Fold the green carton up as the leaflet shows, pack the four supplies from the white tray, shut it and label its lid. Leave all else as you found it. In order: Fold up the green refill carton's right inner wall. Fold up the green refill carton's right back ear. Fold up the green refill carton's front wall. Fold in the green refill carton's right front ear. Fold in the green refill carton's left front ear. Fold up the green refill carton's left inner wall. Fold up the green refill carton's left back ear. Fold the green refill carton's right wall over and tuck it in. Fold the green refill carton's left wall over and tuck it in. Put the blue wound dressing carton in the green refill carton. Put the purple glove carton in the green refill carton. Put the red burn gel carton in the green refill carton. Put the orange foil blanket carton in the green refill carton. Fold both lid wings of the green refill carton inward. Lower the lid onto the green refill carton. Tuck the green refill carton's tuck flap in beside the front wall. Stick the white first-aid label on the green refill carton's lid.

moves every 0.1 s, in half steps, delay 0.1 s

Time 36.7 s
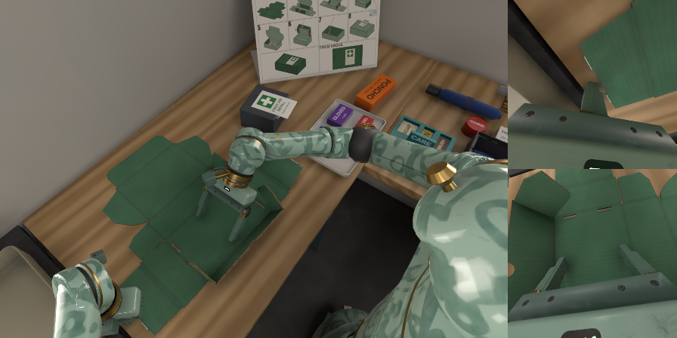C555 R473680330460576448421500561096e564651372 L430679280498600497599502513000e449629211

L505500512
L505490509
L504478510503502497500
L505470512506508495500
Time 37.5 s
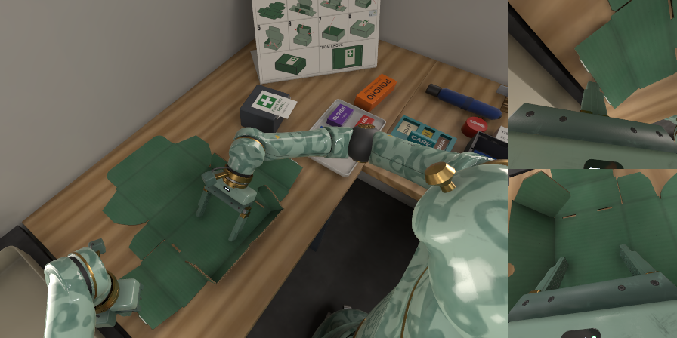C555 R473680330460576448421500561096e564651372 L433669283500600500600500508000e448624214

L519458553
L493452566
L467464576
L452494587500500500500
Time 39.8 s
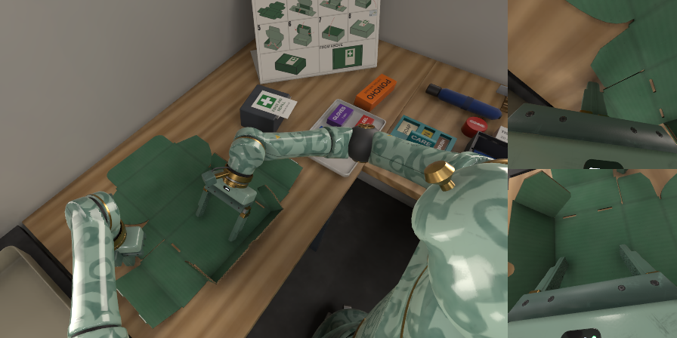C555 R473680330460576448421500561096e564651372 L425679310498600497600502507000e454626245

L505506512
L506504513
L505496509e503504506
L505484509e500498503
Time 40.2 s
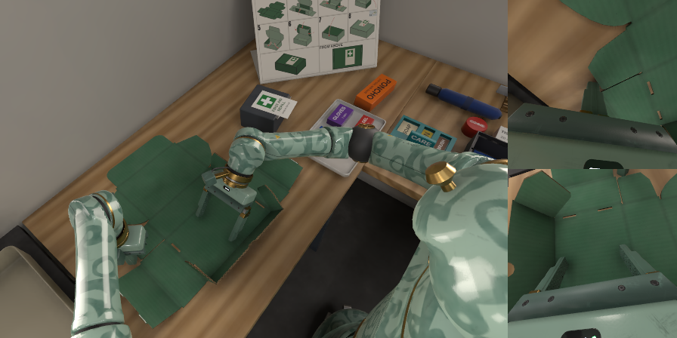C555 R473680330460576448421500561096e564651372 L426679311498600497600502508000e454626246

L506468513504500496500
L509458516506502495500
L515456522
L520458528503500497500
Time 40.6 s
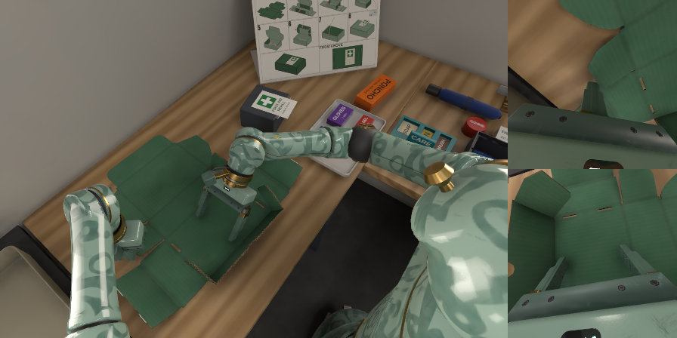C555 R473680330460576448421500561096e564651372 L427673312499600498600501507000e454623246

L529464538
L537474547503500497500
L544490557509502492500
L545504559516500488500
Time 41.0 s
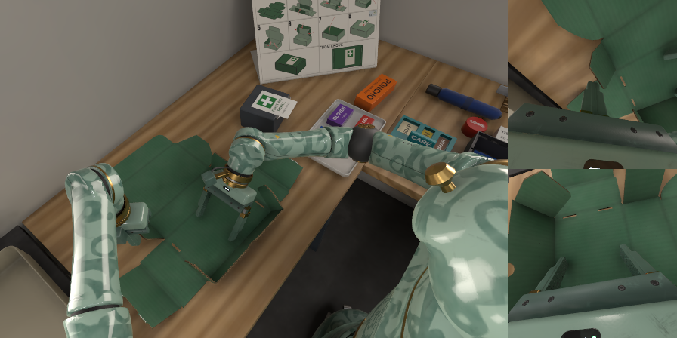C555 R473680330460576448421500561096e564652372 L434665320501600500600499507000e457619253

L541512551524500481500
L538520544527500476500
L529528535528500474500
L524536529528500474500
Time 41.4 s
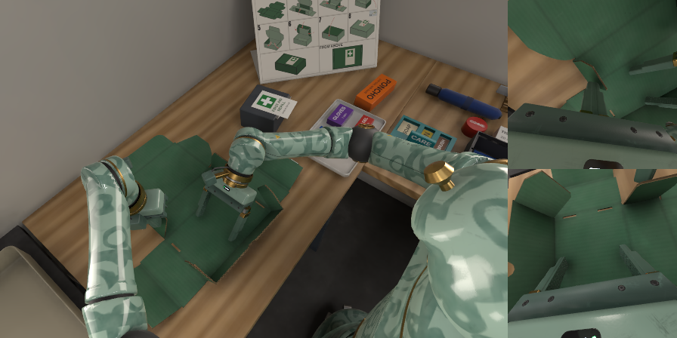C555 R473680330460576448421500561096e564652372 L443667331515597517599484505000e458626254

L515542519528500474500e505566479
L509544510527500476500e505564476
L503532506518500487500
L499508501507500496500
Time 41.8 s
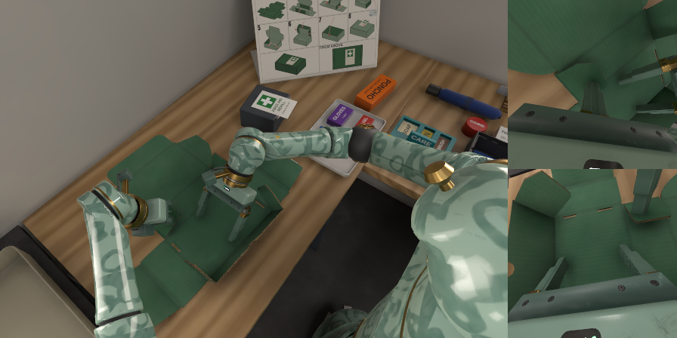C555 R473680330460576448421500561096e564652372 L446675334531588535594466500000e458638250

L497478500506510503500
L496456498505520509540
L494450497504526513540
L493452498501528516540
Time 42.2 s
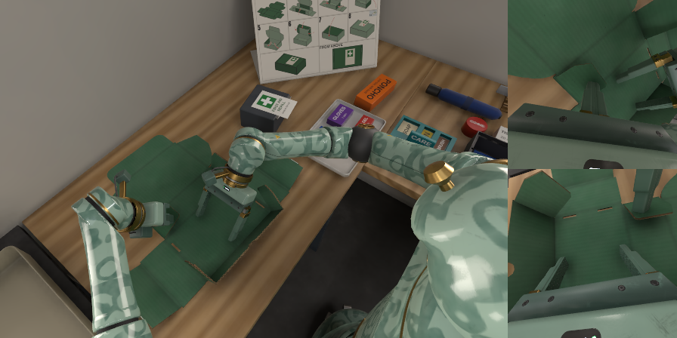C555 R473680330460576448421500561096e564652372 L445669334531588536595471490026e457633249

L493458498498528518540
L493460498495528521540
L488462492492528521529
L479466486491528519500
